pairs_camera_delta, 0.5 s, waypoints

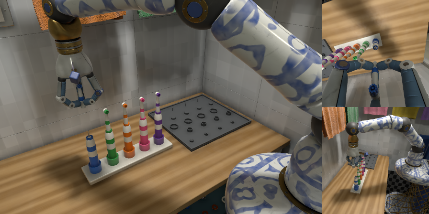R -213 -7 660, 3 86 51, -98 -7 17, 8, tips 0 -13 131, 10 6 132, -10 5 131. Base. Camera 567, -2 -87 -50

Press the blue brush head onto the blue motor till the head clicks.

position x=+6 y=+56 z=+21 rotation rx=-0.2 ry=-0.1 rz=+0.1 grip=-8 thumb thumb_x=+0 thumb_y=+7 thumb_z=-4 index index_x=-11 index_y=-6 index_z=-8 middle middle_x=+10 middle_y=-6 middle_z=-7
